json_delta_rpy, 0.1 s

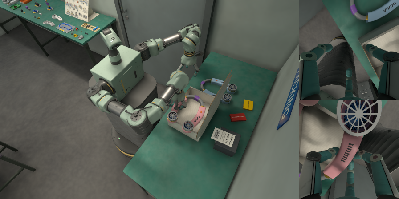R 416 27 159, -8 0 -100, -100 3 8, 30, tips 0 -36 146, 12 10 141, -12 12 141. L 360 275 189, 0 0 -100, 100 -1 0, 93, tips 0 55 147, 47 -27 147, -47 -27 147. Base. Camera 705 -481 1038, -41 42 -81, 81 58 -10

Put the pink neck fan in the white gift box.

{"right": {"position": {"x": 3.0, "y": 16.2, "z": -1.7}, "rotation": {"roll": -0.1, "pitch": 0.0, "yaw": 0.2}, "grip": 0.10}}
